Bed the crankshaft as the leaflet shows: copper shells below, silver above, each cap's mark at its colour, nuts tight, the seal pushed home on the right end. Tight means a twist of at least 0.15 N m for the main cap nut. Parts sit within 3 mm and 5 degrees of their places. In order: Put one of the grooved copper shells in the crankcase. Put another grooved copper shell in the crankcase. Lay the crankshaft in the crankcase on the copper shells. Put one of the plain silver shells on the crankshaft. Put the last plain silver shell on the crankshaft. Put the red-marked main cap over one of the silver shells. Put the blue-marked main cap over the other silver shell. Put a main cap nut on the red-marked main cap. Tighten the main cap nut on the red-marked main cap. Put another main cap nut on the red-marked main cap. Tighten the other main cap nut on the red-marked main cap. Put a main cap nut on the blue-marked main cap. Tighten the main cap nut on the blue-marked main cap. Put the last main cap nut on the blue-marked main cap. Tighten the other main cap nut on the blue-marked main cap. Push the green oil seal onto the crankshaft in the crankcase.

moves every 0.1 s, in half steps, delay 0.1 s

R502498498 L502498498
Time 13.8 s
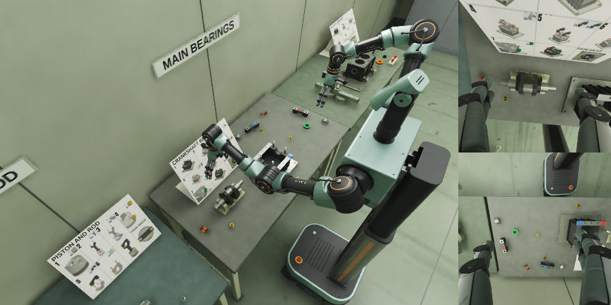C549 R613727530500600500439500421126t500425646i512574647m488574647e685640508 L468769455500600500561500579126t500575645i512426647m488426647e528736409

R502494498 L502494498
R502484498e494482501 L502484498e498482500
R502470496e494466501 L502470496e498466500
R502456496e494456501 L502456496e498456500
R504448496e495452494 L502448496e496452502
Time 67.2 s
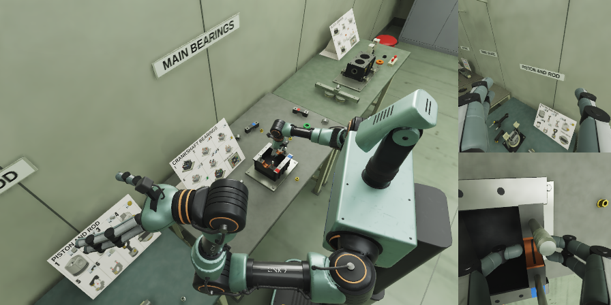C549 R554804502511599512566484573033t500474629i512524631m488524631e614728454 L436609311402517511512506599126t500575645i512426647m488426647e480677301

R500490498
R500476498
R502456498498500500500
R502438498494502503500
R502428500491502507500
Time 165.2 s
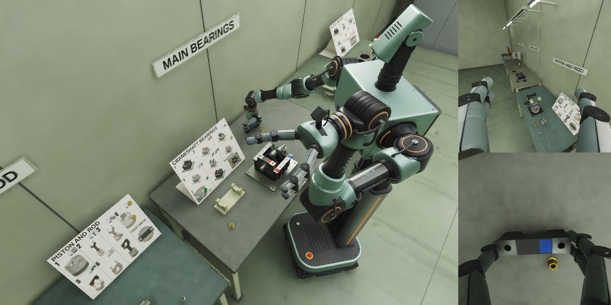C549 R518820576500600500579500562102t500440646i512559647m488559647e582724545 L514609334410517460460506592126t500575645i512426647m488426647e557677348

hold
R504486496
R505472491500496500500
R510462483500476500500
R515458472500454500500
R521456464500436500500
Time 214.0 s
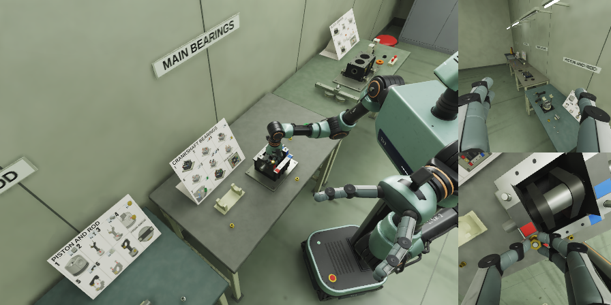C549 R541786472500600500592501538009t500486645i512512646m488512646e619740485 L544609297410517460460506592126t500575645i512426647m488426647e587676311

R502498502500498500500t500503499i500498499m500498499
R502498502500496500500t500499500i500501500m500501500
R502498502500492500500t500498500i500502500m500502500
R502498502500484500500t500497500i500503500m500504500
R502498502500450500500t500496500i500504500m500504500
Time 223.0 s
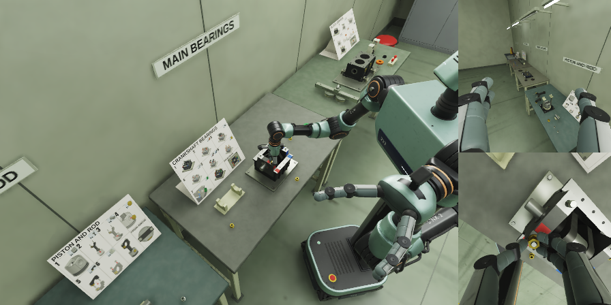C549 R541786472500600500496500600013t500480646i512512647m488509647e619740484 L544609298410517460460506592126t500575645i512426647m488426647e587676311

R502498500498508500500t500517493i500485494m500488493
R502498498498516500500t500525488i500478490m500481489
R502498498500522500500t500526486i500477488m500478488
R502496498500524500500
R502496498500526500500
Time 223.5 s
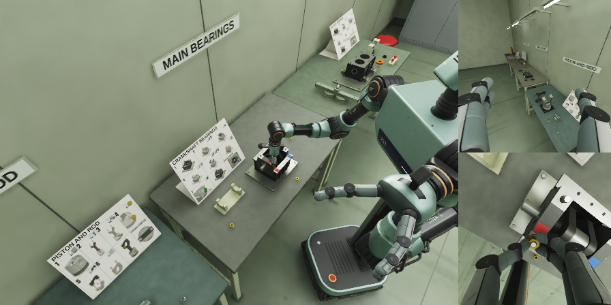C549 R541786472500600500510500599008t500484644i512509646m488508647e619740485 L544609298410517460460506592126t500575645i512426647m488426647e587676311

R502496498498528500500
R502496498498526500500
R502498498498520500500
R502496498498512500500
R502496498498510500500
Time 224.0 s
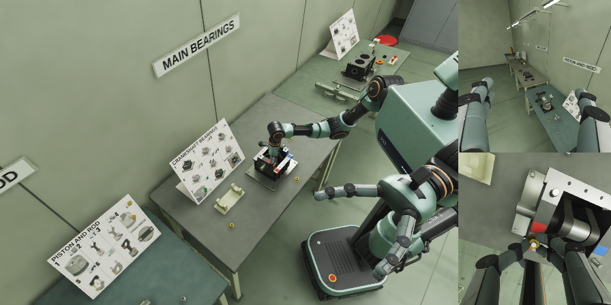C549 R541786472500600500531499595008t500484644i512509646m488509647e619740484 L544609298410517460460506592126t500575645i512426647m488426647e587676311

R502498498498508500500
R502496498498508502500
R502496498498510502500
R502498500498510500500
R502496498498510500500
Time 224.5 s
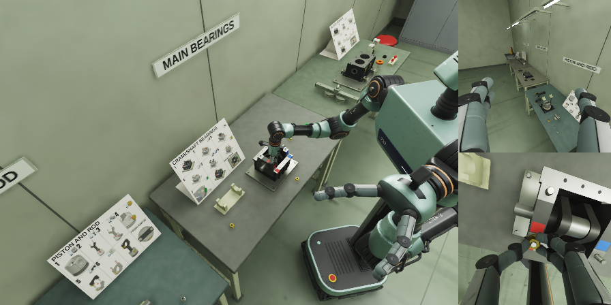C549 R541786472500600501539500592008t500484644i512509646m488509647e619740484 L544609298410517460460506592126t500575645i512426647m488426647e587676311

R502496498498510500500
R502498500500500500500
hold
hold
hold
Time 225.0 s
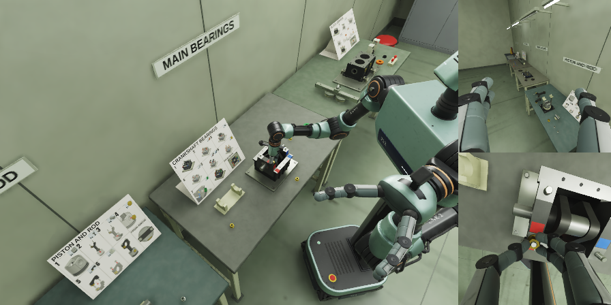C549 R541786472500600501541499591007t500484644i512509646m488509647e619740484 L544609298410517460460506592126t500575645i512426647m488426647e587676311

hold
R502498500498504500500
R502498500498516502500
R502498500498528502500
R502498500498522500500
R502498500498510500500
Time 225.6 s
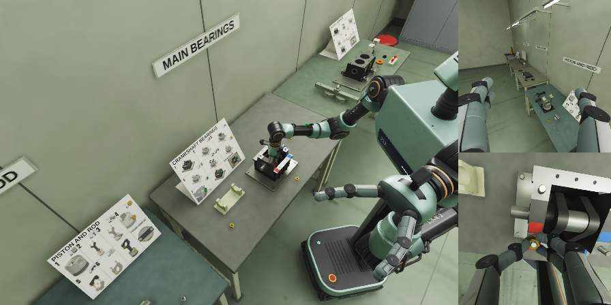C549 R541786472500600501552499586008t500484644i512509646m488509647e619740484 L544609298410517460460506592126t500575645i512426647m488426647e587677311

hold
Rt500524488
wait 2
Rt500513495i500488495m500488495
Rt500501500i500499500m500500501
Rt500499500i500502500m500502500
Rt500497500i500503500m500503500
Rt500496499i500504499m500504499
Rt500493500i500510500m500511500
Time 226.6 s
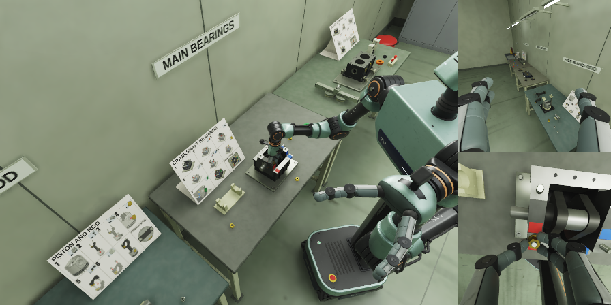C549 R541786472500600500553500584012t500482645i512512647m488511647e619740484 L544609298410517460460506592126t500575645i512426647m488426647e587676311

Ri500510500m500510500
Rt500498501i500507500
Rt500501501
hold
hold
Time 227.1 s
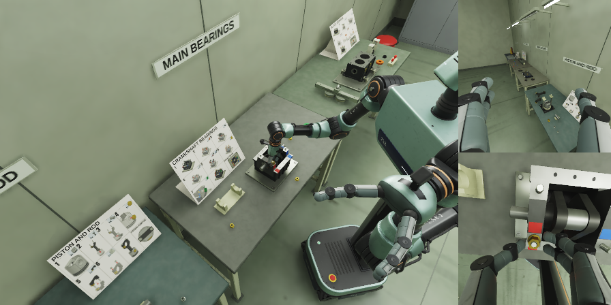C549 R541786472500600500554500584027t500477645i512522646m488521647e619740485 L544609298410517460460506592126t500575645i512426647m488426647e587676311

hold
R507476507
R512458521500496500500
R527464550500476496500
R540482579499456492500
R547492596499444490500
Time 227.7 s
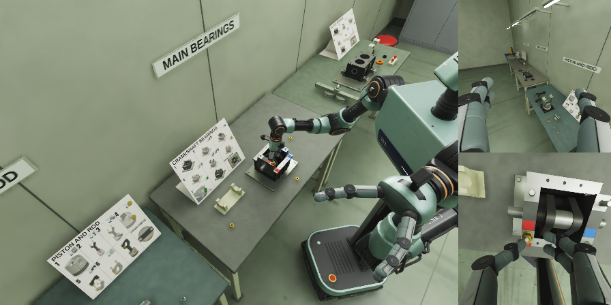C549 R544780477501600501547499588027t500477645i512522646m488522647e620737492 L544609297410517460460506592126t500575645i512426647m488426647e587676311

R547498596497440488500
R547500594497442490500
R547502594495442494500
R547508592496440498500
R547520590494440499500
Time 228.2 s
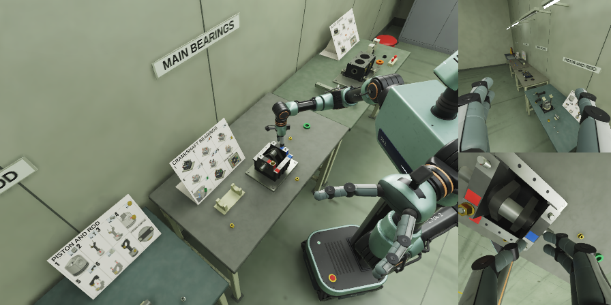C549 R556780503509600501495499600027t500478645i512522646m488522647e629720520 L544609298410517460460506592126t500575645i512426647m488426647e587677311

R547534588494440499500
R544544586494440501500
R540552579494440501500
R537556575496442500500
R539558573496442504500
